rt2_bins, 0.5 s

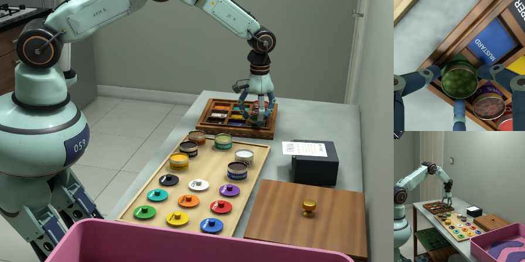R 556 259 853, 1 1 -100, -33 94 0, 57, tips 0 -37 146, 32 18 146, -31 18 146. Base. Camera 765 -1198 1484, -25 87 -42, 96 27 0

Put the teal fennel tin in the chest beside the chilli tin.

0 107 82 151 128 127 114 144 128 128 128 128 128 128 128 128 128 128 128 128
